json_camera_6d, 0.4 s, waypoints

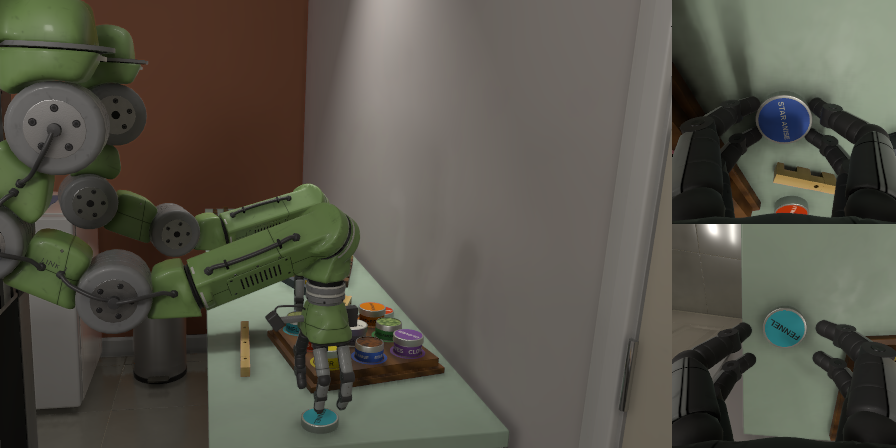R -23 261 967, -4 98 20, -36 -21 91, 64, tips 18 -40 146, 18 40 147, -18 40 147, -18 -40 146. L -69 202 1434, -4 98 20, -10 -21 97, 48, tips 19 32 147, 18 -32 147, -18 -31 147, -18 32 147. Base. Camera 515, 4 -98 -21
{"right": {"position": [-0.023, 0.261, 0.967], "rotation": [-0.931, 0.033, -0.362, -0.361, -0.206, 0.909], "gripper": 0.064, "thumb": [0.018, -0.040, 0.146], "index": [0.018, 0.040, 0.147], "middle": [-0.018, 0.040, 0.147], "ring": [-0.018, -0.040, 0.146]}, "left": {"position": [-0.069, 0.202, 1.434], "rotation": [-0.994, -0.021, -0.103, -0.096, -0.208, 0.973], "gripper": 0.048, "thumb": [0.019, 0.032, 0.147], "index": [0.018, -0.032, 0.147], "middle": [-0.018, -0.031, 0.147], "ring": [-0.018, 0.032, 0.147]}, "base": [0.000, 0.000, 0.000]}

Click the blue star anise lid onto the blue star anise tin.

{"right": {"position": [-0.023, 0.261, 0.967], "rotation": [-0.931, 0.033, -0.363, -0.361, -0.205, 0.910], "gripper": 0.064, "thumb": [0.018, -0.040, 0.146], "index": [0.018, 0.040, 0.147], "middle": [-0.018, 0.040, 0.147], "ring": [-0.018, -0.040, 0.146]}, "left": {"position": [-0.070, 0.202, 1.435], "rotation": [-0.994, -0.023, -0.103, -0.097, -0.207, 0.974], "gripper": 0.029, "thumb": [0.019, 0.021, 0.145], "index": [0.018, -0.018, 0.144], "middle": [-0.018, -0.017, 0.144], "ring": [-0.018, 0.017, 0.143]}, "base": [0.000, 0.000, 0.000]}
